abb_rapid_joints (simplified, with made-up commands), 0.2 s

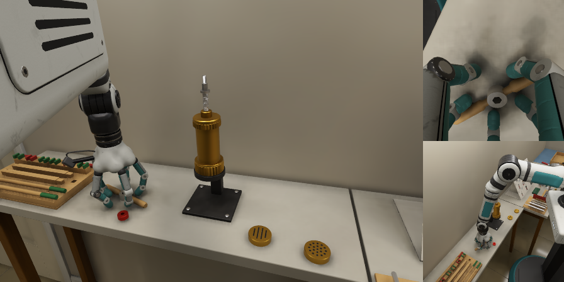R joints -2 72 94 -1 14 45, 546 19 16, 0 0 -100, 75 -66 0, 62, tips 0 -38 147, 37 -12 147, 22 31 147, -23 32 146, -37 -12 147. Torso joints 910. Base. Camera -67 -163 433, 90 -9 -42, -12 -99 -5
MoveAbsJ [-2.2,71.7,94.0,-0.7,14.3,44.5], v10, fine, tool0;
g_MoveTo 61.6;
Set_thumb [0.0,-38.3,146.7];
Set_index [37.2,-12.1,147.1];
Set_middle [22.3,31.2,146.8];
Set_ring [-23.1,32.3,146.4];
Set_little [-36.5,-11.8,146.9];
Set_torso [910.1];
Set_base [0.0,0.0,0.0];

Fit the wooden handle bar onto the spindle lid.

g_MoveTo 43.9;
Set_thumb [0.0,-28.3,146.8];
Set_index [27.2,-9.1,147.1];
Set_middle [16.3,23.2,146.8];
Set_ring [-17.1,24.3,146.4];
Set_little [-26.5,-8.8,146.9];
